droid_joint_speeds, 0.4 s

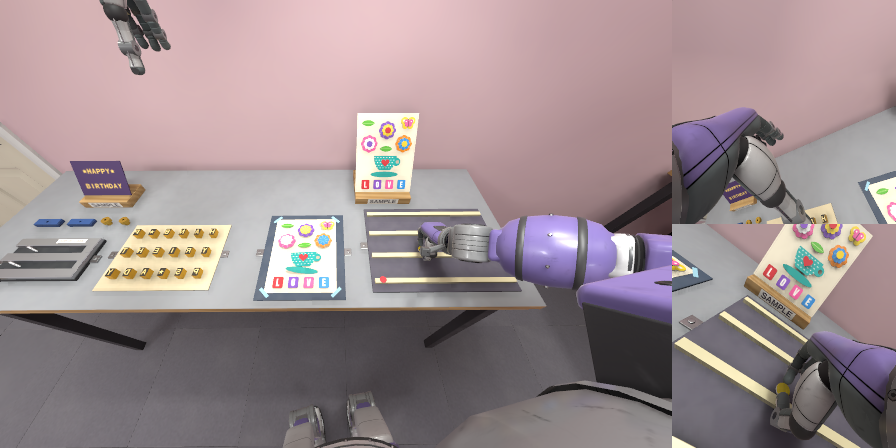R joints 45 72 -79 111 14 -47 84, 380 -332 32, 0 0 -100, 98 -19 0, 5, tips 18 32 106, 18 60 108, 6 43 69, -10 40 61. L joints 99 34 -49 85 58 -103 36, 552 182 492, 0 0 -100, -100 0 0, 96, tips 15 12 123, 21 -106 124, 4 -106 125, -13 -107 122. Torso joints 533. Base. Head -11 52. Camera 86 -15 596, 61 -12 -78, -20 -98 0

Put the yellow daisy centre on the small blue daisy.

[0.25, -0.43, -0.01, 0.11, 0.12, -0.57, -0.05, 0.96, 0.000, 0.000, 0.000, 0.000, 0.000, 0.000, 0.000, 0.003, -0.001, 0.000, 0.000, 0.000, 0.00, 0.00, 0.00, 0.00, 0.00, 0.00, 0.00, 0.00, 0.000, 0.000, 0.000, 0.000, 0.000, 0.000, 0.000, 0.000, 0.000, 0.000, 0.000, 0.000, -0.001, 0.000, 0.000, 0.000, 0.00, 0.00]
